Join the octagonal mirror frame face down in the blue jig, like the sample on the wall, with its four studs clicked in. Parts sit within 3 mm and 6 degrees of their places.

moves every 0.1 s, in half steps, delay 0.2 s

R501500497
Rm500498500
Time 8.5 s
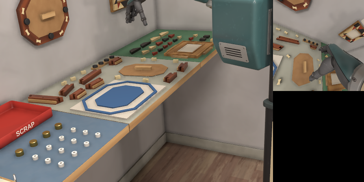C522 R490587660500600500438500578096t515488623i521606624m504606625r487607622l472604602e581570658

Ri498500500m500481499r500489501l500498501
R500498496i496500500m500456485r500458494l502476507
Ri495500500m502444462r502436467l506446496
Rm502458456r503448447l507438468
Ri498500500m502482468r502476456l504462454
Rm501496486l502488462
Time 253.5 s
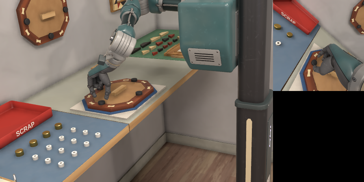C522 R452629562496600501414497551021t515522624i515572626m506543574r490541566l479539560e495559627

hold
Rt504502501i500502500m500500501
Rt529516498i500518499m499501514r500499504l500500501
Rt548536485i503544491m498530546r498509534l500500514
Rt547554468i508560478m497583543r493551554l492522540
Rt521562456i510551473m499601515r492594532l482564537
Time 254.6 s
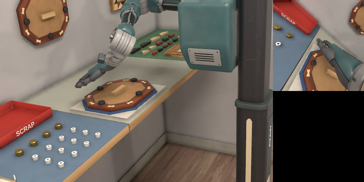C522 R452629562496600501414497551028t559602575i526641600m504648608r483638605l458618590e495559627

Rt482465512i492420522m501403484r505414496l513439509
Rt470456501i497430507m502421457r507414460l518426483
Rt471462493m503462456r506449447l515445458
Rt482476493i501483496
Rt490490496i500496499m500498493
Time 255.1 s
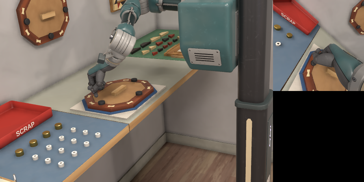C522 R452629562496600501414497551000t528551584i517551625m506544581r490540573l476539570e495559627

Rt496498498i500498500m500500495r500500497l501500495
R502500499502498499500t497498499i500499500
R502500499502494499500
R500500500499490498500
R501498502499484498500t500499500
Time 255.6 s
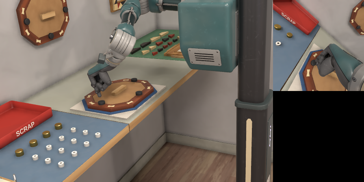C522 R452629562497600501413497549000t521545580i517548625m506544574r490540567l478539560e495559627

R503502501498480497500
R503508501500482496500
R502514499501488497500
R501516497500492500500e501502502
R502516499
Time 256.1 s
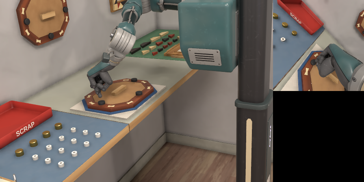C522 R452630563500600500407499536000t521544580i517548625m506544574r490540566l478539560e497559631

R502512499
R502512499
R499512498
R501516497
R502522496
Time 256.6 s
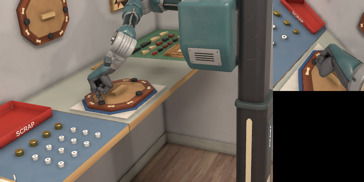C522 R452633563499600500406499534000t521544580i517546624m506544574r490540566l478539560e497560631

R505528497
R505534497i499504501
R507536496500500496500
Ri499505502
Ri498509503
